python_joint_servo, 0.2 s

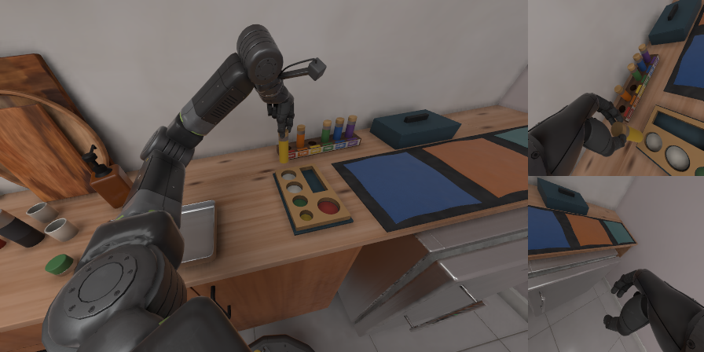R joints 133 68 -90 109 -93 90 -135, 470 -330 221, 0 0 -100, 100 -9 0, 42, tips 15 18 124, 23 75 126, 7 75 125, -10 40 66, -22 39 60. L joints 93 61 -50 108 64 -108 55, 496 354 174, -1 0 -100, -93 -38 1, 21, tips 15 -27 124, 24 -62 125, 6 -65 125, -10 -43 56, -22 -42 51. Torso joints 204. Base. Head 43 36. Camera 123 60 415, 51 56 -66, 68 -73 -9
right.servo_j([2.319, 1.182, -1.576, 1.894, -1.629, 1.576, -2.356])
right.gripper.move(0.042)
right.move_thumb(0.015, 0.018, 0.124)
right.move_index(0.023, 0.075, 0.126)
right.move_middle(0.007, 0.075, 0.125)
right.move_ring(-0.010, 0.040, 0.066)
right.move_little(-0.022, 0.039, 0.060)
left.servo_j([1.626, 1.070, -0.873, 1.890, 1.117, -1.883, 0.958])
left.gripper.move(0.021)
left.move_thumb(0.015, -0.027, 0.124)
left.move_index(0.024, -0.062, 0.125)
left.move_middle(0.006, -0.065, 0.125)
left.move_ring(-0.010, -0.043, 0.056)
left.move_little(-0.022, -0.042, 0.051)
torso.move(0.204)
base.move(0.000, 0.000, 0.000)
head.move(0.752, 0.620)

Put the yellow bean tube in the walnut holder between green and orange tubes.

right.servo_j([2.316, 1.184, -1.578, 1.896, -1.631, 1.573, -2.355])
right.move_thumb(0.015, 0.018, 0.125)
right.move_little(-0.021, 0.039, 0.060)
left.servo_j([1.638, 0.956, -0.911, 1.759, 1.042, -1.836, 0.911])
left.gripper.move(0.007)
left.move_thumb(0.016, -0.042, 0.120)
left.move_index(0.023, -0.055, 0.123)
left.move_middle(0.006, -0.057, 0.122)
torso.move(0.205)
head.move(0.750, 0.620)
